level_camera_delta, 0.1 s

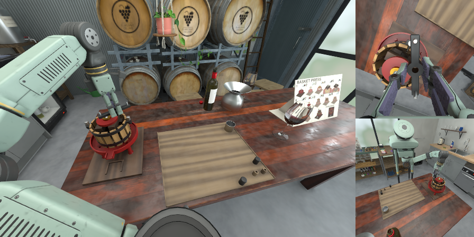R -261 285 397, 2 100 0, 64 -1 -77, 30. Base. Head 0 40. Camera 553, 0 64 77, 100 0 0

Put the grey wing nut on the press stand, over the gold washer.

R456490495500495501489 B500500500
